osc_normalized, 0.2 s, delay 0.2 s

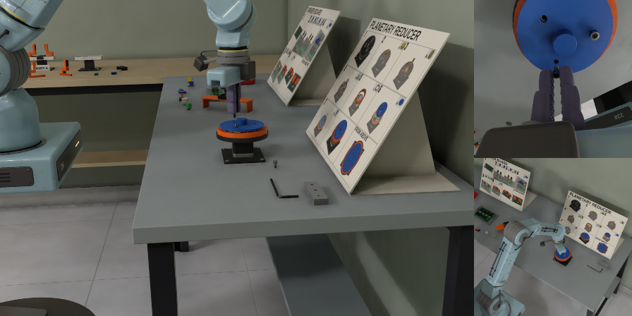R 561 -93 101, 1 0 -100, -53 -85 0, 7. Camera 469 -1267 349, 8 95 -29, 100 -9 -2

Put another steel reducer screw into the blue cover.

[0.003, -0.004, -0.013, 0.000, 0.000, 0.000, 1.00]
